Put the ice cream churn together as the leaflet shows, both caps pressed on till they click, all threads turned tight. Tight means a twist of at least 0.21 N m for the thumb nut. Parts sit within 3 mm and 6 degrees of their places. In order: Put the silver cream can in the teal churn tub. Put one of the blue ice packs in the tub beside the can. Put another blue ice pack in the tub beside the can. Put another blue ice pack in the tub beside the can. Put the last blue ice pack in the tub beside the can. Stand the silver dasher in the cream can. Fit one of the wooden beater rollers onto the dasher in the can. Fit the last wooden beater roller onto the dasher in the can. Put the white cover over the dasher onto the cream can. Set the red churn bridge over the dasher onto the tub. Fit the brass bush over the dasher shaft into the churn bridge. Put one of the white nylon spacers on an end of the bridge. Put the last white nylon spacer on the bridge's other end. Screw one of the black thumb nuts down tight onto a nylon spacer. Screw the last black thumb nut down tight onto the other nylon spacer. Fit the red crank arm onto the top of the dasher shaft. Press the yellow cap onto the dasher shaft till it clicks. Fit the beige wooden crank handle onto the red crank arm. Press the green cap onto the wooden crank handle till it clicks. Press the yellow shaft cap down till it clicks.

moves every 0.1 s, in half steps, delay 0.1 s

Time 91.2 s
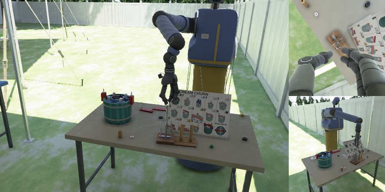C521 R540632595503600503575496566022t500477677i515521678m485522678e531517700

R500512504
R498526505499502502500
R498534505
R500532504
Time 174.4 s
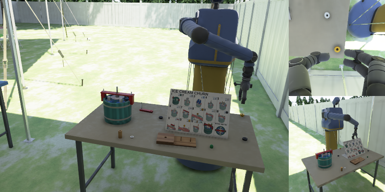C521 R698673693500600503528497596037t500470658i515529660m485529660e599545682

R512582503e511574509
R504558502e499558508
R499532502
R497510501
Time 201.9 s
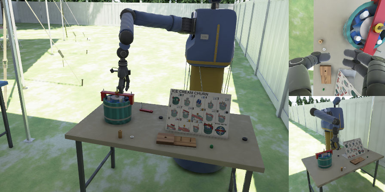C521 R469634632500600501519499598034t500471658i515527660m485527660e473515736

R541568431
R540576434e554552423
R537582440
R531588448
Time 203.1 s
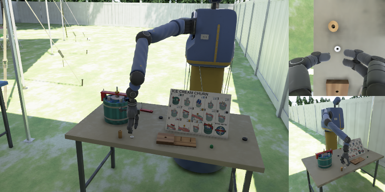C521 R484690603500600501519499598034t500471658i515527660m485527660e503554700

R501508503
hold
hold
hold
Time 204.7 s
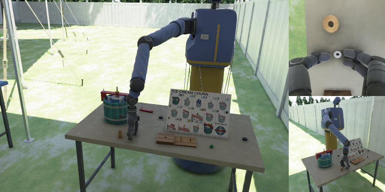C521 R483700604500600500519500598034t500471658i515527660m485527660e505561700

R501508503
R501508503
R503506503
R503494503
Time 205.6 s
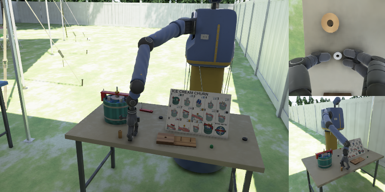C521 R483702604500600500519500598034t500471658i515527660m485527660e506562699

Rt500504500i500497500m500497500
Rt500506500i500495500m500495500
Rm500495500
Ri500495500m500495500
Rt500502500i500495500m500495500
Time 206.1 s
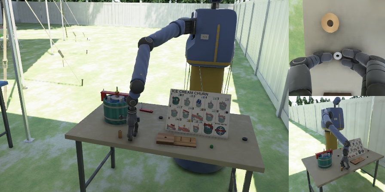C521 R483702604500600500519500598024t500477658i515523660m485523660e506562699

Rt500502500i500495500m500495500
Rt500503500i500495500m500495500
Rt500503500i500495500m500495500
Rt500504500i500495500m500495500
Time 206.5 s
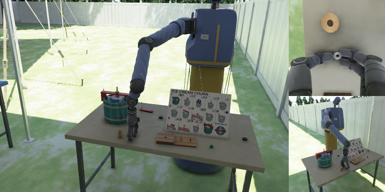C521 R483702604500600500519500598015t500479659i515517660m485517660e506562699

Rt500504500i500495500m500495500
R503498503t500499500i500500499m500499500
Rt500501498i500499498m500498498
Rt500502498i500498498
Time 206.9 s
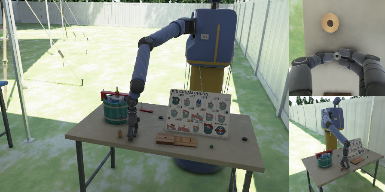C521 R483702604500600500519500598012t500480659i515515660m485514661e506562699

Rt500504499m500498499
Rt500503499i500497500
R502498501
Ri500497499m500497499
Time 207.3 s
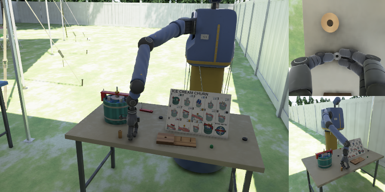C521 R483702604500600500519500598011t500481658i515515660m485514660e506562699

hold
R503498503
hold
hold
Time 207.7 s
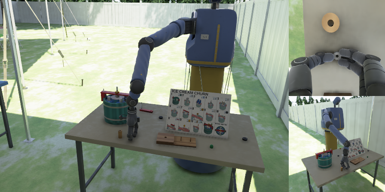C521 R483702604500600500519500598011t500481658i515515660m485514660e507563699

R503490503
R503482503
R503476503
R503474503
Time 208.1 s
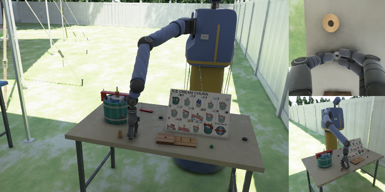C521 R484700604500600500519500598011t500481658i515515660m485514660e506561700

R503462503
R502448505
R502424510
R502406521
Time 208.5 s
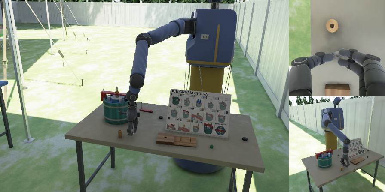C521 R483692604500600500519500598011t500481658i515515660m485514660e502556702

R502394529
R502396540
R502400549
R502406560
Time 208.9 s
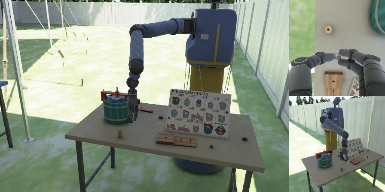C521 R484671611499600499519501598011t500481658i515515660m485514660e491541711

R503416569e453446558
R503420578
R502426584
R502434590
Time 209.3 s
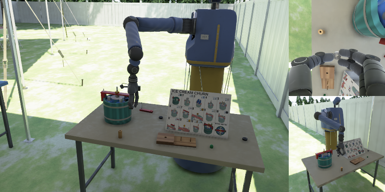C521 R484654625499600499519501598011t500481658i515515660m485514660e478528726

R502440595
R503442597
R503446597e461476583
R504450600
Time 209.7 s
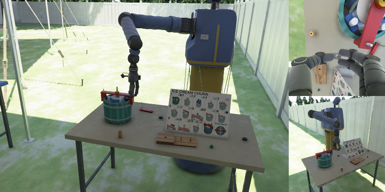C521 R484642645499600499519501598011t500481658i515515660m485514660e467521745

R504458600
R502472595
R503500569
R504522537
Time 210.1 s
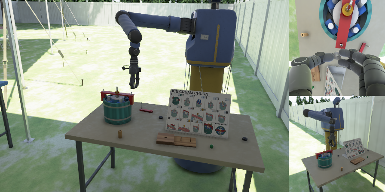C521 R484635665499600499519501598011t500481658i515515660m485514660e460519764

R503522512
R503510503
hold
hold
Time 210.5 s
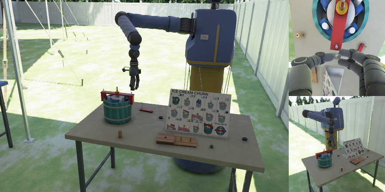C521 R484639667500600500519500598011t500481658i515515660m485514660e458521767

hold
Rt500502500i500496498m500497498
hold
hold
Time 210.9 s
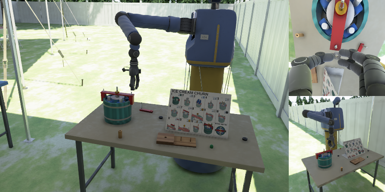C521 R484639667500600500519500598011t500481659i515514660m485513660e458521767

R500498500
R495500502
R493502501
R493502501
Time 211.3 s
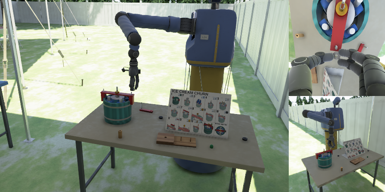C521 R483639667500600500519500598010t500480659i515513659m485513659e458521767

R493502501i500498499m500499500
R493502501
R493502501e502496496
R493502501e502496496
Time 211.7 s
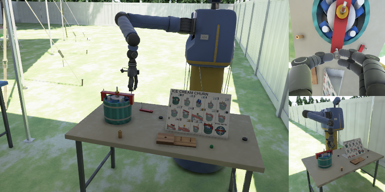C521 R481641667500600500519500598010t500480659i515513660m485513660e458522768

R493502501e501506494
R497504501e500510496
R499508502
R501510503
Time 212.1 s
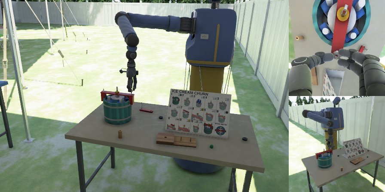C521 R479642667500600500519500598010t500480659i515513660m485513660e458521767

R502508501
R504508502
R504510502
R504508502t500503499
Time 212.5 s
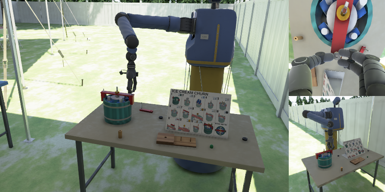C521 R479644667500600500519500598010t500481659i515513659m485513660e458522767

R502496501
Rt500503499m500498500
hold
R504496502m500498499
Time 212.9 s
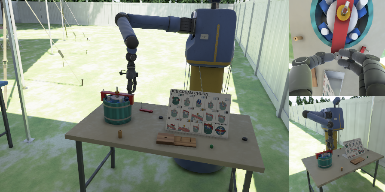C521 R479645667500600500519500598009t500482659i515514660m485513660e458523767

hold
hold
hold
R504500500
R504504500i500498499
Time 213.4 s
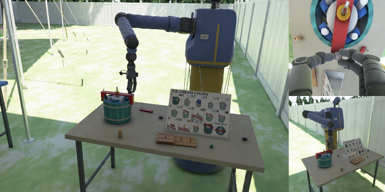C521 R479645667500600500519500598009t500482659i515514660m485513660e458523767

R504508502
R504508502i500497499
R504510502
R504510502
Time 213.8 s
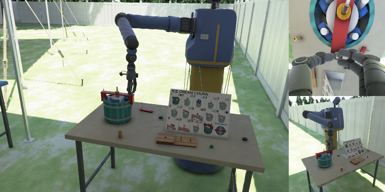C521 R479647667500600500519500598009t500482659i515514660m485513660e458523767

R504506502
hold
Ri500496498
hold
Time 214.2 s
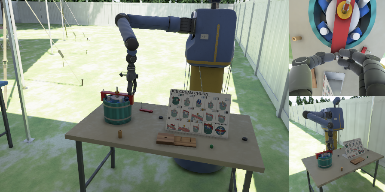C521 R479648667500600500519500598009t500482658i515514660m485513660e458524766

R502496501
hold
hold
hold
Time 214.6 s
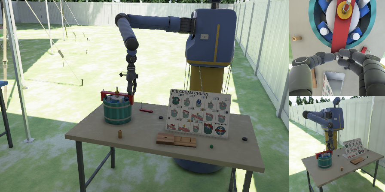C521 R479648667500600500519500598009t500482659i515514660m485513660e458524766

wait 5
Rt500501499i500498499
Rt500501500i500499500m500499500
Rt500499500i500501500m500501500
Rt500497500i500503500m500503500
Rt500495500i500505500m500504500
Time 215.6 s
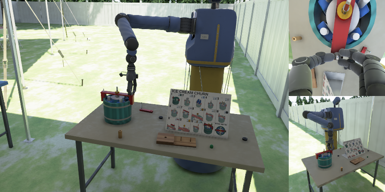C521 R479648667500600500519500598010t500482659i515515660m485514660e458524766

Ri500505500m500504500
Rt500498500i500504500m500505500
hold
hold
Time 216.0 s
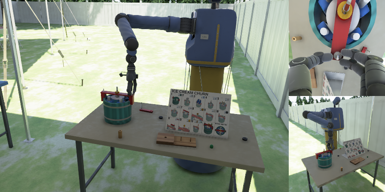C521 R479648667500600500519500598020t500477659i515520660m485519660e458524766

Rt500501500
hold
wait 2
R504472502
R505444502t500496500i500504500m500504500
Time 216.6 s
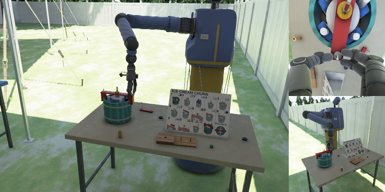C521 R479648667500600500519500598020t500478659i515521660m485520660e458524766

R515416505t500493500i500507500m500507500
R531402505
R556408507e505464498
R580426511e509462489
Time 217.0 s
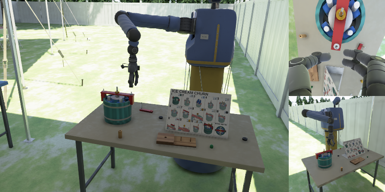C521 R483630668500600499519501598032t500472659i515527660m485526660e458519770

R599450513e517448477
R610470513e523436467
R614484515e520454465
R615496518e518480460
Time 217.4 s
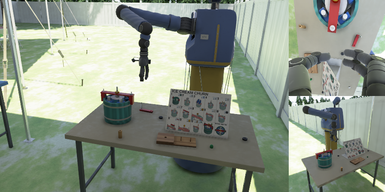C521 R504622670499600500519500598034t500471658i515528660m485527660e461508766

R613506517e517496455
R611510516e519500452
R615514516e522502446
R614514515e526502441
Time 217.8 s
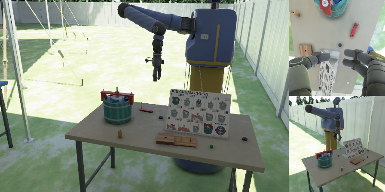C521 R527623673499600500519500598034t500471658i515528660m485527660e465504756

R613516517e529504439
R613516517e533506434
R613516517e537506431
R612516514e540508428
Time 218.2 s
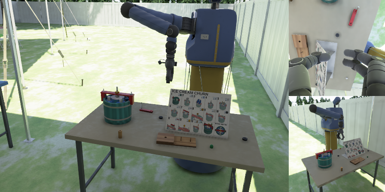C521 R551627676499600500519500598034t500471658i515528660m485527660e472503742

R611516516e545508428
R613516517e551510424
R613516517e559514421
R612514514e562512423
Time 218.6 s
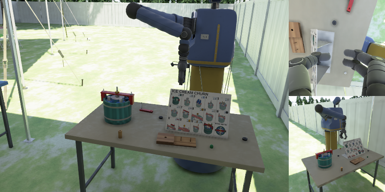C521 R574631679499600500519500598034t500471658i515528660m485527660e484504724

R614516515e567514422
R611514516498500499500e572512425
R613516517
R613516517
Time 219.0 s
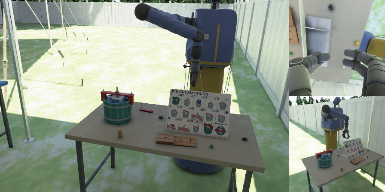C521 R597635682499600500519500598034t500471658i515528660m485527660e500505706

R611516516
R611520516e591522433
R609524515e595524437
R609530515e598532441
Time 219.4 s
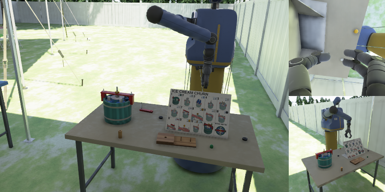C521 R621639685499600500519500598034t500471658i515528660m485527660e520509690

R605538515e593542447
R601544514e595548452
R594556515e590560459
R586568514e585568465
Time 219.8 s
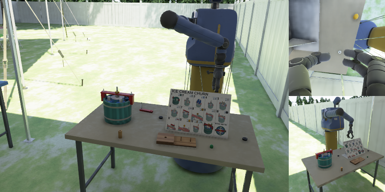C521 R642648688499600500519500598034t500471658i515528660m485527660e543517677

R576580511e576576472
R564588508e566576479
R549598508
R534602506
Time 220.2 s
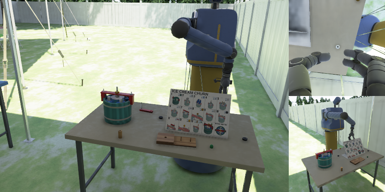C521 R657666690499600501519499598034t500471658i515528660m485527660e561532670

R519608506
R512602503
R504582502e496580509
R501560503e492564509
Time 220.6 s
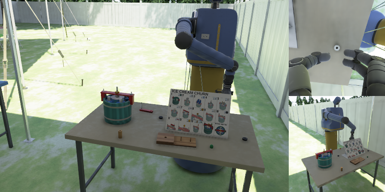C521 R661688691499600501519499598034t500471658i515528660m485527660e568550670

R499532502
hold
R502500501
hold
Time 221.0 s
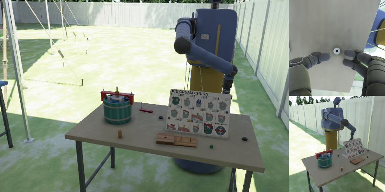C521 R661694691500600500519500598034t500471658i515528660m485527660e568559671

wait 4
R502500501
hold
hold
hold
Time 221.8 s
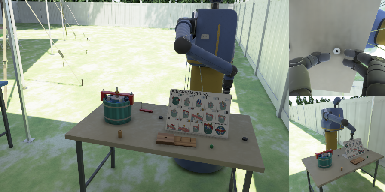C521 R661695691500600500519500598034t500471658i515528660m485527660e567559671

R500500500
R500504500
R500510500
R499510502
R497510501
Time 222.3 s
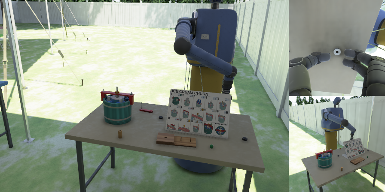C521 R660696690500600500519500598034t500471658i515528660m485527660e567560671

R498510499
R500510500
R501510503500498500500
R501510503
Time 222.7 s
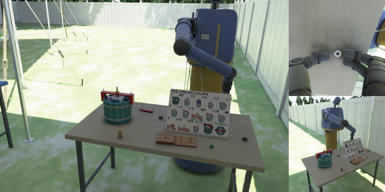C521 R660699690500600500519500598034t500471658i515528660m485527660e567561672

R501510503
R502510501
R502510501
R504510502
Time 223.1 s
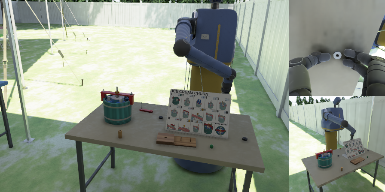C521 R660701690500600500518500598034t500471658i515528660m485527660e567563672

R504510502
R502510501
R502498501
Rm500501501
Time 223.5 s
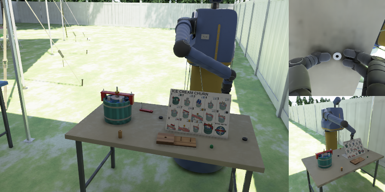C521 R660702691500600500518500598033t500471658i515527659m485527659e567565672

hold
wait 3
R503498499t500505500i500495500m500495500
hold
Ri500495500m500495500
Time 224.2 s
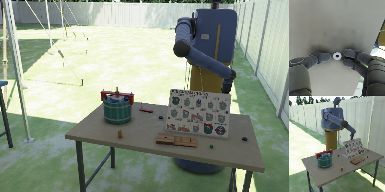C521 R660702690500600500518500598032t500472658i515527660m485527660e567565672

Rt500503500i500495500m500495500
Ri500495500m500495500
Rt500503500i500495500m500495500
Rt500503500i500495500m500495500
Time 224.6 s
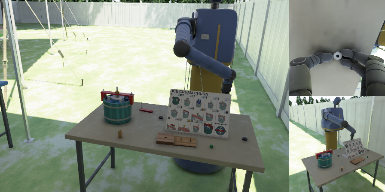C521 R660702690500600500518500598020t500477659i515520660m485520660e567565672

Rt500504500i500495500m500495500
Rt500504500i500495500m500495500
Rt500499500i500500499m500495500
R502500501m500495500
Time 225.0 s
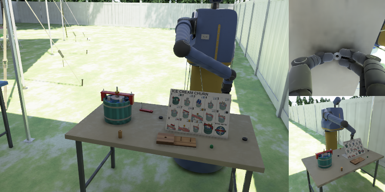C521 R660702690500600500518500598013t500480659i515516661m485515660e567564672

Ri500500499m500494499
Rt500502499i500499500m500500499
R501500503t500505498i500498499m500500499
hold
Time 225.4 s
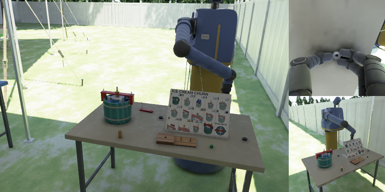C521 R660702690500600500518500598012t500479659i515516660m485511660e567565672

R502500501t500503500
Rt500502500i500497499
hold
Rt500502499
Rm500498499
Ri500496498
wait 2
R502492501
R502484501
